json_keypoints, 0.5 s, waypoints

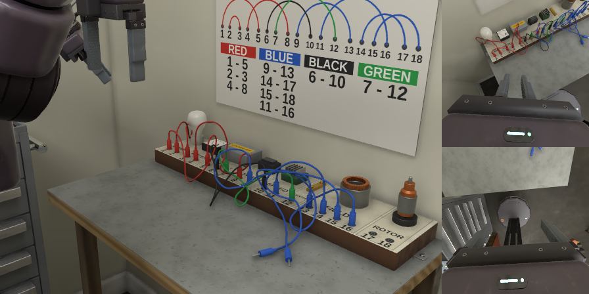R 304 -52 379, 0 0 -100, 0 -100 0, 110. L 494 315 285, 52 -23 -82, -52 -85 -9, 24. Base. Camera -72 -684 512, 64 68 -34, 73 -68 0
{"right": {"points": [304.0, -51.4, 498.9, 303.8, 13.5, 378.9, 303.8, -116.5, 379.0]}, "left": {"points": [431.7, 342.3, 383.4, 482.6, 295.9, 282.8, 505.8, 333.4, 286.9]}, "base": [0.0, 0.0, 0.000]}

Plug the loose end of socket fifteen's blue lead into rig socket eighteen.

{"right": {"points": [332.2, -63.0, 471.7, 342.4, -3.8, 350.0, 315.1, -127.8, 353.7]}, "left": {"points": [430.3, 343.0, 383.4, 481.8, 296.0, 283.2, 504.9, 333.5, 287.3]}, "base": [0.2, 0.1, 0.000]}
